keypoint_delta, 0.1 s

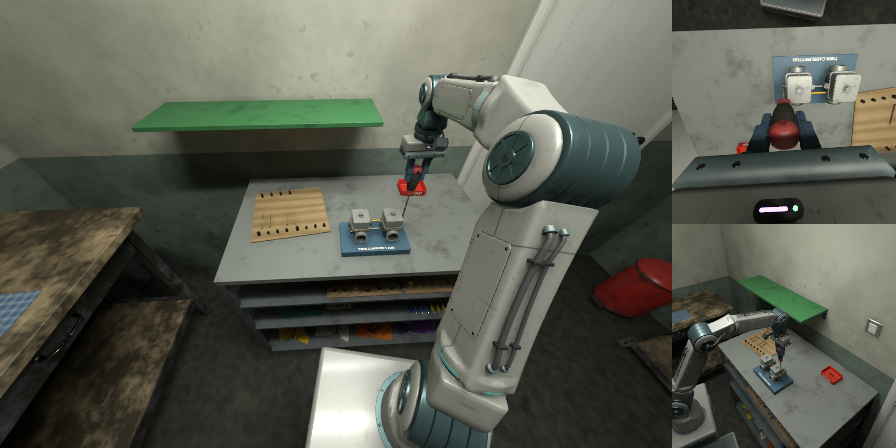R 234 383 565, 0 100 0, -99 0 -11, 31. Camera 672, 0 72 69, 100 0 0

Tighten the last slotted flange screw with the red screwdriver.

R501501496491500502507500504
